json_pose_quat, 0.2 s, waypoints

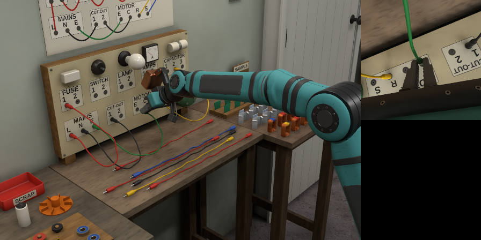R 954 -441 111, 77 -22 -60, 39 91 17, 10. Base. Camera 294 852 723, 34 -84 -41, -93 -37 -3
{"arm": {"position": [0.954, -0.441, 0.111], "rotation": [0.450, 0.216, 0.867, -0.014], "gripper": 0.010}, "base": [0.000, 0.000, 0.000]}

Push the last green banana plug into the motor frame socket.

{"arm": {"position": [0.960, -0.444, 0.110], "gripper": 0.000}}
